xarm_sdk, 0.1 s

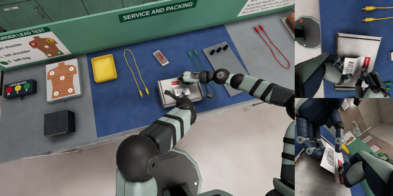R 604 -118 76, 17 33 -93, 42 83 37, 0, tips 18 37 68, 14 41 105, 5 36 63, -8 34 56. L 539 -106 101, 74 -54 -40, 33 -21 92, 18, tips 13 -25 104, 17 -56 105, 4 -55 105, -10 -54 102. Base. Camera 350 111 779, 29 -5 -95, -24 -97 -2
right.set_servo_cartesian([603.5, -118.1, 76.0, 158.1, 0.1, 152.9])
right.set_gripper_position(0)
right.move_thumb(17.7, 37.0, 67.7)
right.move_index(14.3, 40.9, 104.8)
right.move_middle(5.3, 36.3, 62.7)
right.move_ring(-8.5, 33.9, 55.5)
left.set_servo_cartesian([539.0, -106.3, 100.7, 113.3, 1.1, 54.7])
left.set_gripper_position(193)
left.move_thumb(12.6, -24.7, 104.2)
left.move_index(17.3, -56.4, 104.7)
left.move_middle(3.6, -54.8, 105.1)
left.move_ring(-10.4, -54.0, 102.4)
base.move(0.0, 0.0, 0.0)

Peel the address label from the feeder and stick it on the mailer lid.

right.set_servo_cartesian([602.0, -118.2, 72.9, 158.4, -0.1, 153.0])
right.move_thumb(17.9, 37.2, 68.4)
right.move_index(14.2, 37.6, 104.1)
right.move_middle(5.4, 36.5, 63.2)
right.move_ring(-8.5, 33.9, 55.4)
left.set_servo_cartesian([536.6, -105.4, 100.9, 113.3, 1.1, 54.7])
left.set_gripper_position(181)
left.move_thumb(12.8, -24.7, 104.1)
left.move_index(17.3, -54.2, 104.7)
left.move_middle(4.1, -54.7, 105.0)
left.move_ring(-10.4, -54.1, 102.4)
base.move(0.0, 0.2, 0.0)
